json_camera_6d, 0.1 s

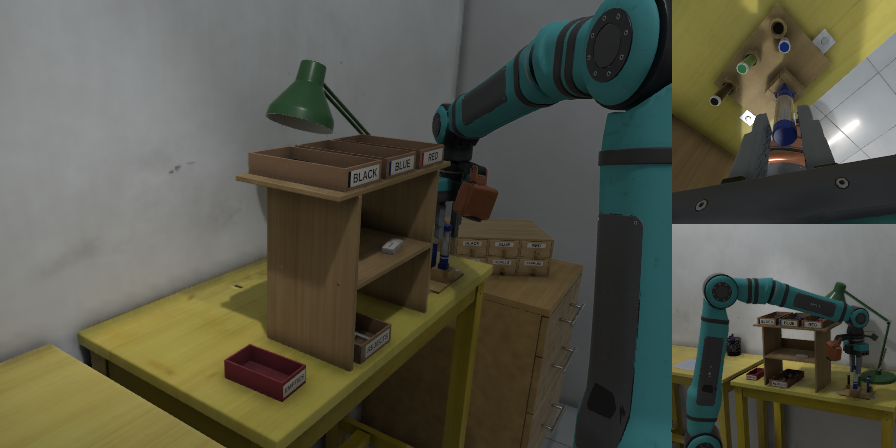R 233 17 1136, -4 96 29, 93 -7 37, 26. Camera 451, 4 -96 -29
{"arm": {"position": [0.233, 0.017, 1.136], "rotation": [-0.374, -0.285, 0.883, 0.927, -0.074, 0.369], "gripper": 0.026}}

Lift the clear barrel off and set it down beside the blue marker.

{"arm": {"position": [0.233, 0.016, 1.136], "rotation": [-0.772, -0.213, 0.599, 0.634, -0.199, 0.747], "gripper": 0.014}}
